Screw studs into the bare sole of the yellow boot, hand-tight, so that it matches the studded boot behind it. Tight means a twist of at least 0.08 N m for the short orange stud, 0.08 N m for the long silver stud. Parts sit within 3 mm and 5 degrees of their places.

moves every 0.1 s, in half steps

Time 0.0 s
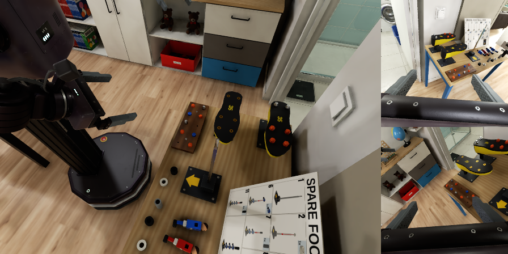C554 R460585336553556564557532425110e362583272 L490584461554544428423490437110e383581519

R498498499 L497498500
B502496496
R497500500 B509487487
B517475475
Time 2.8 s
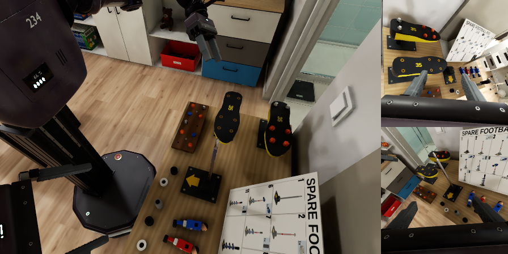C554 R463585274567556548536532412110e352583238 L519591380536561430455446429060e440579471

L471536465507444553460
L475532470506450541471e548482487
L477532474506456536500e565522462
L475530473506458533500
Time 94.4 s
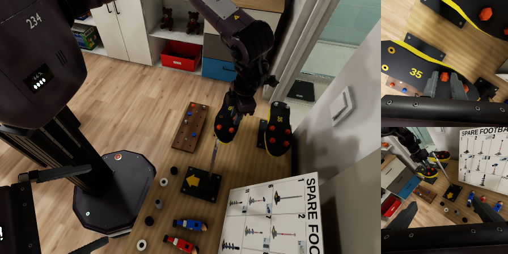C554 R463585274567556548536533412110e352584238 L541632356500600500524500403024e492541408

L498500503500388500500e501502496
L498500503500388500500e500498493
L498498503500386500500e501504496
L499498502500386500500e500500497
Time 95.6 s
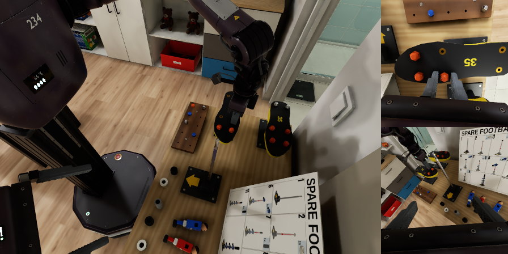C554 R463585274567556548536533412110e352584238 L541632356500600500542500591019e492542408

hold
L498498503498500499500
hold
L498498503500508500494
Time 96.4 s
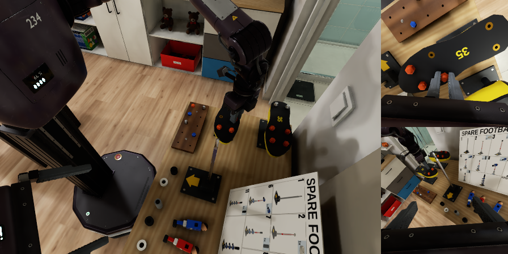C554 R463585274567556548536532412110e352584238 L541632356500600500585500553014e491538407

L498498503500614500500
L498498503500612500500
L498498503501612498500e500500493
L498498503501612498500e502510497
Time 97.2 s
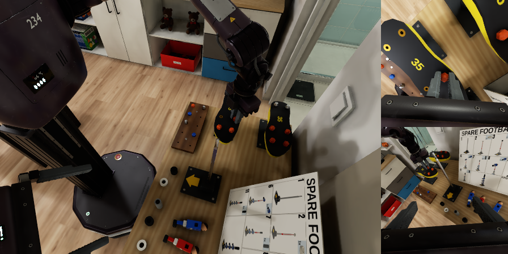C554 R463585274567556548536533412110e352584238 L541632356500600500538500408014e491535405

L496498502500614500500e501504496
L498498503500614500500
L498498503500612500500e501502496
L498498503500612500500e502508497
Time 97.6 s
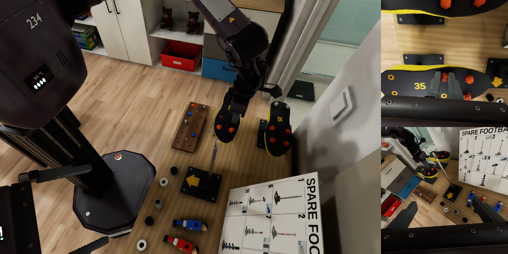C554 R463585274567556548536533412110e352584238 L541632356500600500453500412014e490535405

L498498503500614500500e502506494
L498498503500614500500e501504496
L498498503500612500500e501504496
L498498503500612500500e500500493
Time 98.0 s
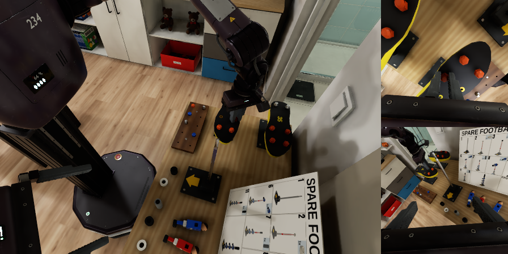C554 R463585274567556548536533412110e352584238 L541632356500600500402500479014e491535406

L498498503500612500500e499494492
L498498503500612500500
L498498503500614500500
L498498503500606500510
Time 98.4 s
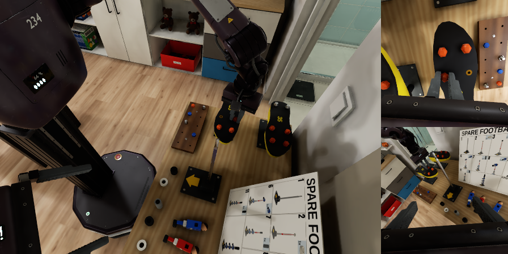C554 R463585274567556548536533412110e352584238 L541632356500600499421500561014e490532404

L498498503501564498500
L498498503500522500500
L498498503500504500500
hold
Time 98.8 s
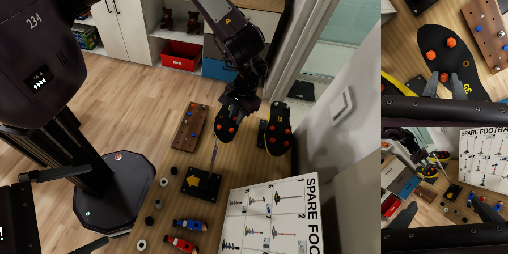C554 R463585274567556548536533412110e352584238 L541632356500600500442500582024e489530403

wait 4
L499498502
hold
hold
L499500502500452500500
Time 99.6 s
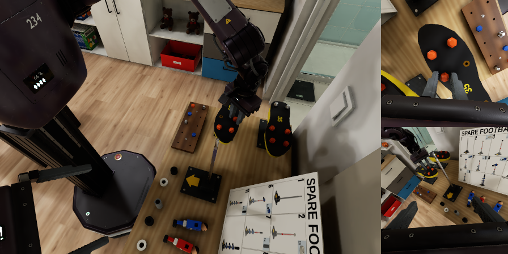C554 R463585274567556548536533412110e352584238 L541632356500600500442500581024e489530402

L500498503500402500500
L499498504500388500500
L498500503500388500500
L496500502498388499500
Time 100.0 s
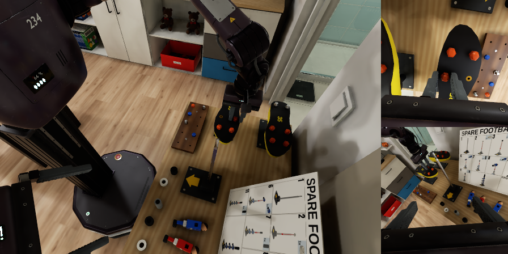C554 R463585274567556548536533412110e352584238 L541632356500600500401500515024e491535405

L496498502498388499500
L498498503499386502500
L498500503499386502500
L498500503500388500500e502512497
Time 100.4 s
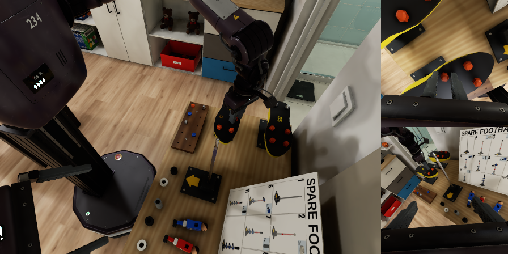C554 R463585274567556548536533412110e352584238 L541632356500600499425500433024e492541408

L499498502500388500500e500498493
L497498500500388500500
L498498503500386500500e501504491
L499500504500386500500e499496494
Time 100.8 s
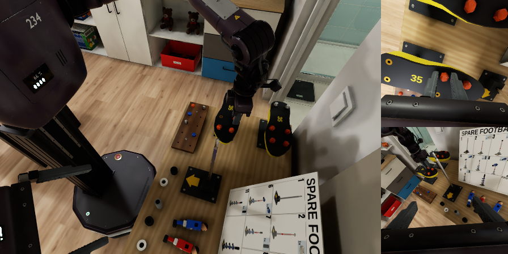C554 R463585274567556548536533412110e352584238 L541632356500600500503500400024e492542408

L499498502500388500500e500500493
L497498500500388500500e501504491
L497498500500388500500e501504496
L498500503500388500500e500500497
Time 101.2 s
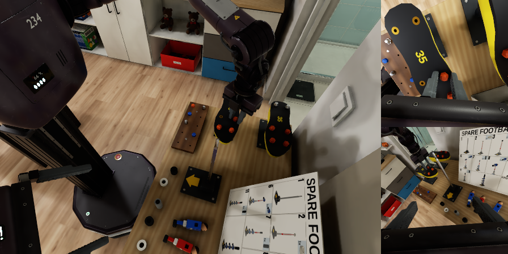C554 R463585274567556548536533412110e352584238 L541632356500600500578500438024e492542407

L498500503500386500500e500500497
L499498502500388500500e500502497
L498498503500388500500e500500497
L498498503500386500500e501502496
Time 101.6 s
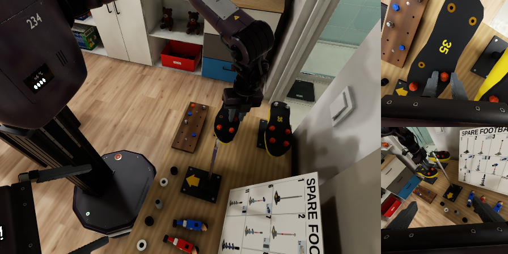C554 R463585274567556548536533412110e352584238 L541632356500600500598500520024e492541408

L499498502500386500500e501504496
L498500503499388502500e500500493
L498500503500396500485
L499498502500436500500
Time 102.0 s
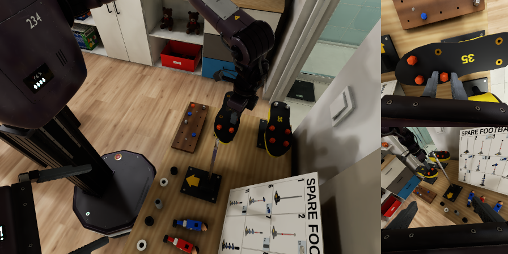C554 R463585274567556548536533412110e352584238 L541632356500600500550500587024e492542407

L498500503500478500500
hold
hold
hold
L498500503498508499494
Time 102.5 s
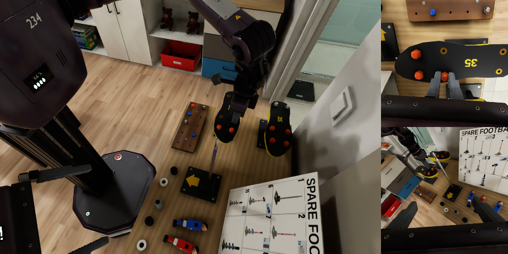C554 R463585274567556548536533412110e352584238 L541632356500600500541500591015e492543408

L498500503498548499500e499490494
L498500503500592500500
L498500503500610500500
L498500503501612498500e497474481
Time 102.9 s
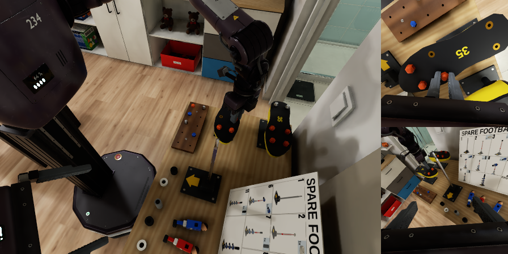C554 R462585274567556548536533412110e352584238 L541632356500600499585500553014e491539407

L498500503501614498500
L498500503501614498500e498486486
L498500503501612498500e501502491
L499500504500614500500
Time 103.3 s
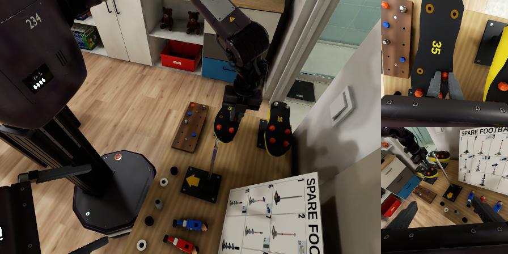C554 R463585274567556548536533412110e352584238 L541632356500600500595500469014e491535405

L499500504500614500500e500500493
L499500504501612498500e502508497
L500500503501612498500e501504496
L500500503500614500500e500502493
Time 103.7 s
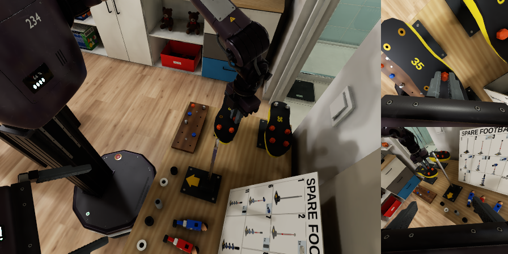C554 R462585274567556548536532412110e352583238 L541632356500600500538500407014e491535405

L500500503500614500500e500502493
L500500503500614497500e501504498
L500500503498614499500e501504498
L500500503500614500500e501504496
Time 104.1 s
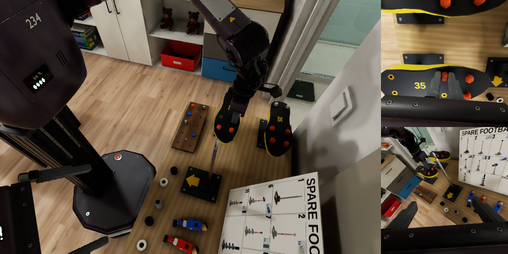C554 R462585274567556548536533412110e352583238 L541632356500600500453500412014e491535405

L499500502498614499500e501502496
L499500502498612499500e501502496
L499500502500612500500e500502497
L499500502500614500500e501504496
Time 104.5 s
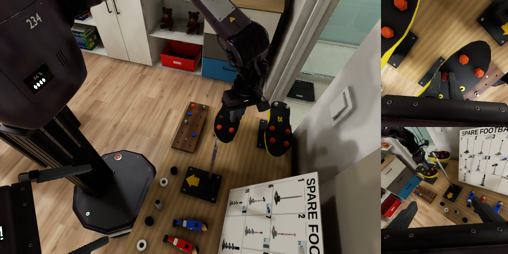C554 R463585274567556548536533412110e352584238 L541632356500600500402500479014e490535405

L499500502498614499500e501504498
L499500502498612499500
L499500502500614500500
L499500502501606498510
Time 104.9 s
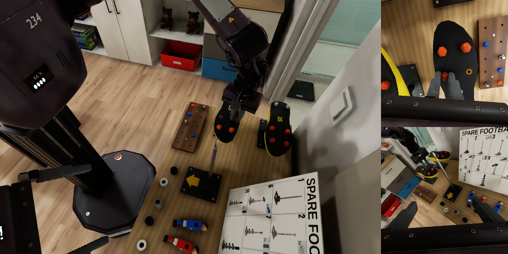C554 R463585274567556548536532412110e352584238 L541632356500600500422500562014e490533404

L499500502500564500500
L497500500500522500500
hold
hold
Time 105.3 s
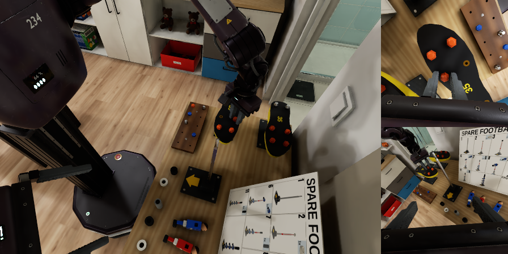C554 R463585274567556548536533412110e352584238 L541632356500600500443500582024e489531403

L498498503
hold
hold
hold
L500498503500450500500
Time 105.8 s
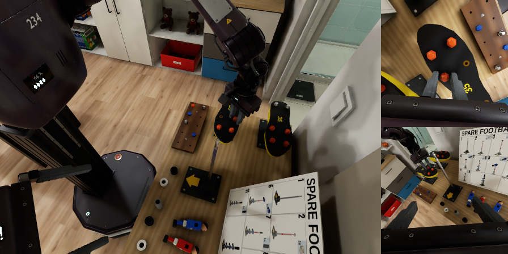C554 R463585274567556548536533412110e352584238 L541632356500600500439500579024e489531403

L500498503500402500500
L498498503500390500500
L498498503500388500500
L498498503498386499500
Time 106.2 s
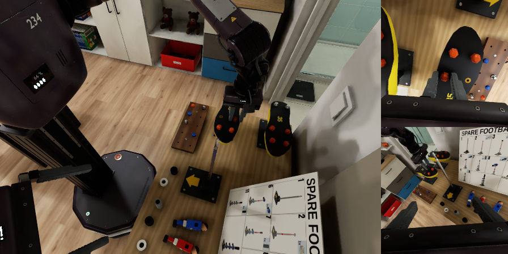C554 R463585274567556548536533412110e352584238 L541632356500600500400500505024e491536405

L498500503498386499500
L498500503500388500500
L497500500500388500500e503518495
L499498502500388500500e502510494
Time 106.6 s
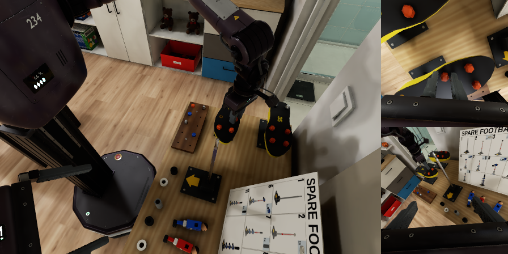C554 R463585274567556548536532412110e352584238 L541632356500600500432500427024e492541407

L499498502500388500500e500502497
L498498503500388500500e500498493
L496498502500388500500e500498497
L499498502498386499500e501502496
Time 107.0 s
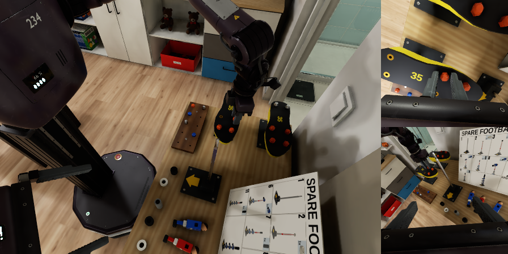C554 R463585274567556548536533412110e352584238 L541632356500600500512500401024e492541407

L499500502500386500500e500502497
L499498502500386500500e500502493
L498500503500388500500e501504496
L498498503500388500500e501504496
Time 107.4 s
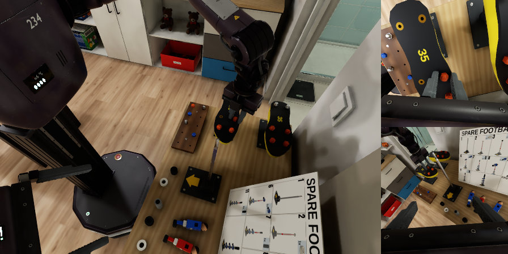C554 R463585274567556548536533412110e352584238 L541632356500600500584500445024e492541408

L498498503500388500500e500500493
L499500502500386500500e500502493
L497500500500388500500e501504496
L496498502500388500500e500498497
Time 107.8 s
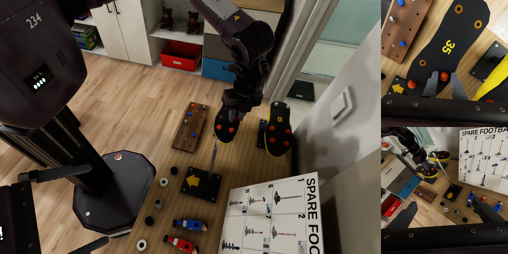C554 R463585274567556548536532412110e352584238 L541632356500600500596500529024e492541407

L498498503498386499500e501500496
L499498502498386499500e502508494
L498500503499394502484e500500493
L498500503499436502500
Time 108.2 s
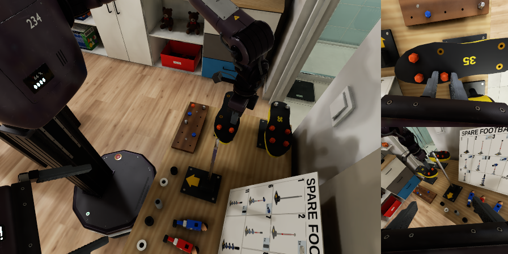C554 R463585274567556548536533412110e352584238 L541632356500600500546500589024e492541407

L499498502500478500500
hold
hold
hold
